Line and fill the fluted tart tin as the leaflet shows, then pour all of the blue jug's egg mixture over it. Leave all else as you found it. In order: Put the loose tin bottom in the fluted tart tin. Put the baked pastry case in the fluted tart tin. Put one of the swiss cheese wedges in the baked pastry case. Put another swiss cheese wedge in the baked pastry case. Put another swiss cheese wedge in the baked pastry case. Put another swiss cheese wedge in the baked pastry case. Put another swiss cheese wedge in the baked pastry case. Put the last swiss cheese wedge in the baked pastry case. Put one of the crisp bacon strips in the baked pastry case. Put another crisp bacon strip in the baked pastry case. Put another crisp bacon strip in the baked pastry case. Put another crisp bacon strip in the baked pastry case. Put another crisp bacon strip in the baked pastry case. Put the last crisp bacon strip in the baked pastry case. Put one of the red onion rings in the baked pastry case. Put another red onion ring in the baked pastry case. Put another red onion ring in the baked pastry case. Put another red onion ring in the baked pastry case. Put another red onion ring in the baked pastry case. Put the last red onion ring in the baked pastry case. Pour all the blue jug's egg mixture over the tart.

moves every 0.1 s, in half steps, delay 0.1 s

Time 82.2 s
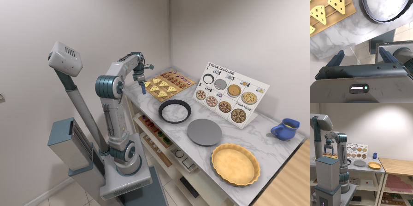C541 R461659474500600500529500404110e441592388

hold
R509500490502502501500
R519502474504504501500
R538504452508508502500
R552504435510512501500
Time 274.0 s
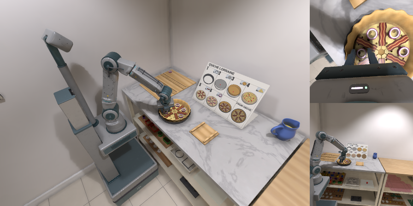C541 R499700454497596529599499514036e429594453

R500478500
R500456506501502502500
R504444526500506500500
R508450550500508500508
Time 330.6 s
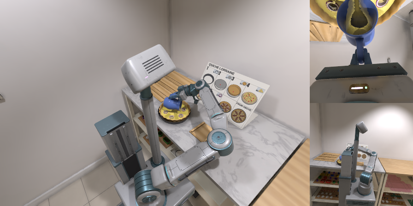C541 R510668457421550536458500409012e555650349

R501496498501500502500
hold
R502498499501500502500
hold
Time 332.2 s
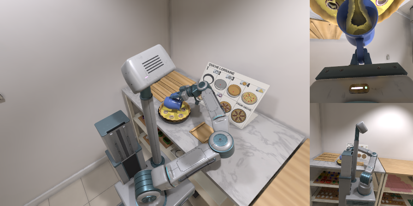C541 R511666457418545537459500409012e557653348

R502496499501500502500
R503496497501500502500
R502496499501500502500
R501498498
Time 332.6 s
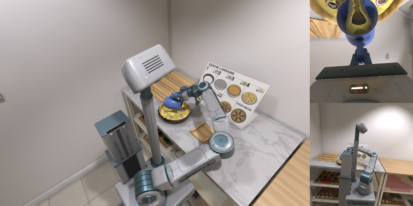C541 R512666456418543537459500409012e557653348

hold
hold
hold
R501498498499500502500
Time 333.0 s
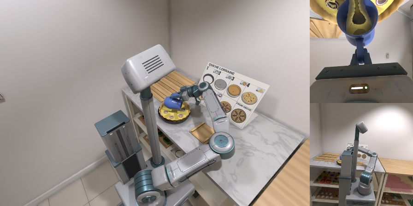C541 R512666456418543537459500409012e557654348

R502498499501500502500
R502496499501500502500
R502496499501500502500
R502496499501500504500
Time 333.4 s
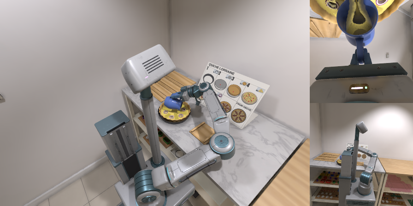C541 R512666456417542538459500409012e557654347

hold
R502498499501500502500
R501498498501500502500
R503498497
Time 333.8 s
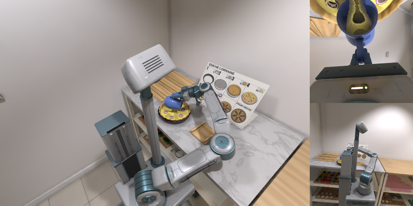C541 R513666456416540538459500409012e558655347

R503498497501500502500
R502496499501500502500
R502496499503500503500
R502496499503500505500
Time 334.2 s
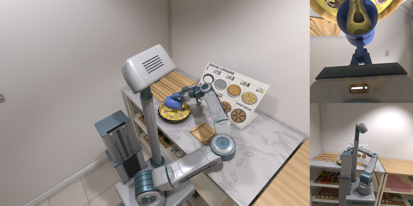C541 R513665456416538538459500409012e558656347

R503498497
R502498499501500504500
R502496499
R502496499501500502500
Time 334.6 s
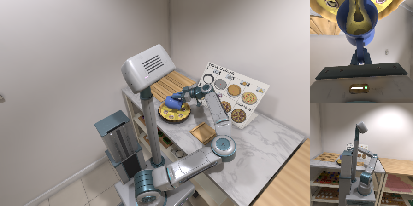C541 R514665455415535539459500409012e559658346

R503496497501500502500
R503498497501500504500
R503498497501500504500
R502498499503500503500
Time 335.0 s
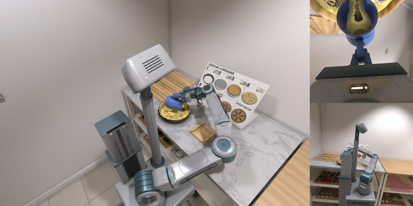C541 R515665455414533539459500409012e559659346

R502496499503500503500
R502496499
R505496497501500504500
R505498497501500504500
